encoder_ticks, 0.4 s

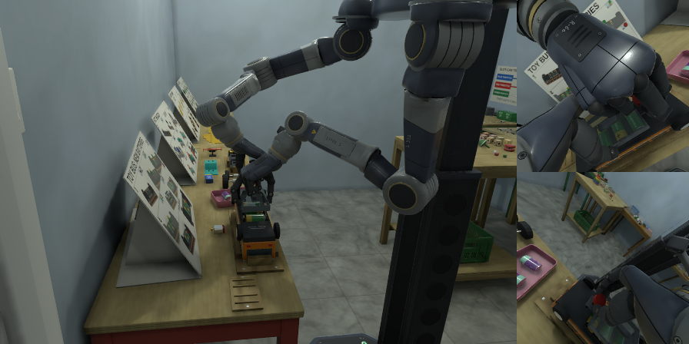R joints 26 69 -102 75 95 -103 -142, 377 -151 150, 0 0 -100, -97 -26 0, 17, tips 15 31 124, 24 62 125, 6 63 125, -10 41 57, -22 41 51. L joints -90 11 41 96 -34 -77 48, 377 -61 125, 0 -2 -100, -100 1 0, 68, tips 16 -6 124, 24 -88 126, 7 -88 125, -10 -43 56, -22 -42 51. Torso joints 720. Base. Camera 496 844 530, -13 -93 -34, -99 13 2
2344,2830,890,2898,3123,872,431,17,15,31,124,24,62,125,6,63,125,-10,41,57,-22,41,51,1022,2168,2514,3138,1664,1167,2591,68,16,-6,124,24,-88,126,7,-88,125,-10,-43,56,-22,-42,51,720,0,0,2048

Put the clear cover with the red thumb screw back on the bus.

2335,2823,890,2885,3119,876,427,3,17,42,122,23,57,123,6,58,123,-10,43,56,-21,41,51,1050,2171,2531,3121,1717,1184,2561,53,20,-55,112,21,-63,123,7,-64,120,-11,-42,56,-22,-42,51,720,0,0,2048
